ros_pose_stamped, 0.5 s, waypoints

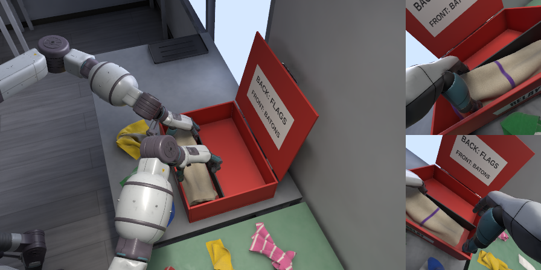R 829 -86 224, 3 0 -100, 100 8 3, 96, tips 21 0 154, 30 116 155, 5 116 154. L 846 165 83, 2 1 -100, -100 7 -2, 65, tips 22 -15 153, 29 -101 155, 5 -99 154. Base. Camera 642 -724 1254, 20 59 -78, 95 -31 0
right_pose: {position: {x: 0.8292, y: -0.0865, z: 0.2239}, orientation: {x: 0.677, y: 0.736, z: 0.009, w: 0.009}}
right_gripper: {position: 0.0963}
right_thumb: {thumb_x: 0.0211, thumb_y: -0.0004, thumb_z: 0.1536}
right_index: {index_x: 0.0301, index_y: 0.1163, index_z: 0.1549}
right_middle: {middle_x: 0.0053, middle_y: 0.1163, middle_z: 0.1543}
left_pose: {position: {x: 0.8462, y: 0.1649, z: 0.0835}, orientation: {x: -0.683, y: 0.731, z: -0.004, w: 0.009}}
left_gripper: {position: 0.0651}
left_thumb: {thumb_x: 0.0220, thumb_y: -0.0147, thumb_z: 0.1534}
left_index: {index_x: 0.0292, index_y: -0.1009, index_z: 0.1550}
left_middle: {middle_x: 0.0055, middle_y: -0.0995, middle_z: 0.1545}
base: {forward: 0.0000, left: 0.0000, turn_left: 0.000}

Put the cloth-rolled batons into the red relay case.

right_pose: {position: {x: 0.8291, y: -0.0865, z: 0.2237}, orientation: {x: 0.677, y: 0.736, z: 0.009, w: 0.009}}
right_gripper: {position: 0.0971}
right_thumb: {thumb_x: 0.0209, thumb_y: -0.0003, thumb_z: 0.1536}
right_index: {index_x: 0.0301, index_y: 0.1165, index_z: 0.1548}
right_middle: {middle_x: 0.0054, middle_y: 0.1165, middle_z: 0.1543}
left_pose: {position: {x: 0.8460, y: 0.1650, z: 0.0836}, orientation: {x: -0.682, y: 0.731, z: -0.004, w: 0.009}}
left_gripper: {position: 0.0634}
left_thumb: {thumb_x: 0.0215, thumb_y: -0.0161, thumb_z: 0.1534}
left_index: {index_x: 0.0302, index_y: -0.0996, index_z: 0.1550}
left_middle: {middle_x: 0.0055, middle_y: -0.1007, middle_z: 0.1544}
base: {forward: 0.0000, left: -0.0001, turn_left: 0.000}
